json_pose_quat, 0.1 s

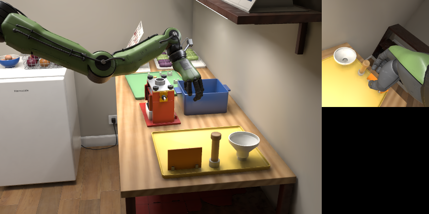R 473 -655 264, 14 -5 -99, -51 -86 -3, 29, tips 15 25 124, 23 69 125, 6 69 125, -10 40 66. Base. Camera -650 -1185 763, 79 47 -40, 51 -86 -1
{"arm": {"position": [0.473, -0.655, 0.264], "rotation": [0.006, 0.962, -0.264, 0.074], "gripper": 0.029, "thumb": [0.015, 0.025, 0.124], "index": [0.023, 0.069, 0.125], "middle": [0.006, 0.069, 0.125], "ring": [-0.010, 0.040, 0.066]}, "base": [0.000, 0.000, 0.000]}

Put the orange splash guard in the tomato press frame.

{"arm": {"position": [0.473, -0.656, 0.247], "middle": [0.006, 0.070, 0.125], "ring": [-0.010, 0.040, 0.065]}}
